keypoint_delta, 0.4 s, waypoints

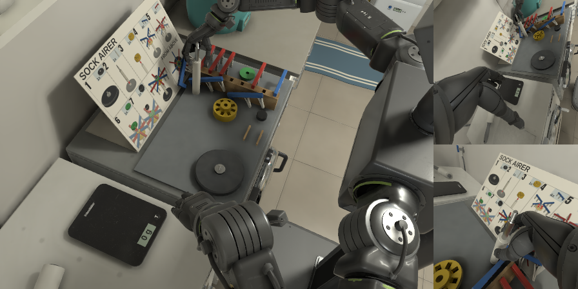R -8 785 829, 4 91 -42, -100 0 -9, 36, tips 13 15 104, 20 63 105, 5 63 105, -8 34 56, -18 33 50. L 20 595 218, 4 100 -8, 50 -8 -86, 81, tips 13 10 103, 18 -89 104, 3 -90 105, -11 -90 102, -24 -88 86. Base. Camera 939, 6 83 55, 100 -7 0

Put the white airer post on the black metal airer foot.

R499500501488501499514501501t500507500i500494500m500492500r500500500l500500501 L499500500t500500500i500500500 B500500500
